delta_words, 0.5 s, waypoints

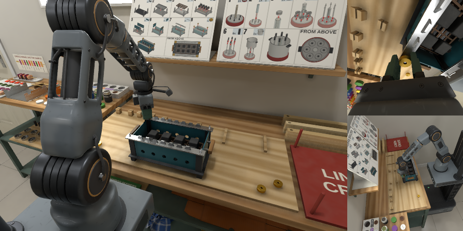R -125 412 697, 1 100 0, 27 0 -96, 27. Base. Camera 560, -1 52 85, 100 3 0

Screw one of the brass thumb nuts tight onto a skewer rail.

R right 0 cw 63 close 11 B500500500
